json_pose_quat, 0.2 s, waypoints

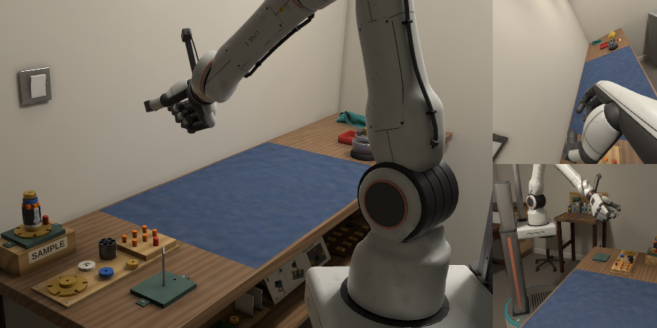R 465 -578 366, 77 -45 -44, -58 -78 -22, 27, tips 23 33 155, 23 100 156, 9 62 106, -15 57 94, -30 56 85. Base. Camera 380 789 703, -9 -94 -33, -100 8 3
{"arm": {"position": [0.465, -0.578, 0.366], "rotation": [0.074, 0.786, -0.321, 0.523], "gripper": 0.027, "thumb": [0.023, 0.033, 0.155], "index": [0.023, 0.100, 0.156], "middle": [0.009, 0.062, 0.106], "ring": [-0.015, 0.057, 0.094], "little": [-0.030, 0.056, 0.085]}, "base": [0.000, 0.000, 0.000]}

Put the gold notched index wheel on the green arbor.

{"arm": {"position": [0.530, -0.546, 0.367], "rotation": [0.041, 0.846, -0.202, 0.492], "middle": [0.008, 0.062, 0.105], "little": [-0.030, 0.055, 0.085]}}
